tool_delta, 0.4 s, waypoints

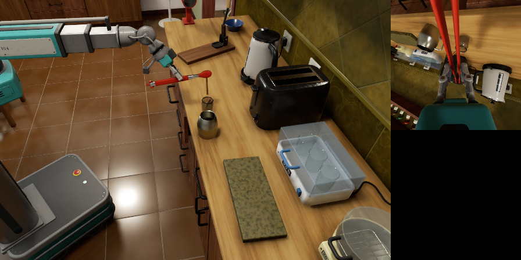R -63 630 957, 61 74 -28, 4 32 95, 16. Camera 785, 0 69 72, 100 0 0

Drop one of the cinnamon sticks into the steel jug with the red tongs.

R506449506510497546494
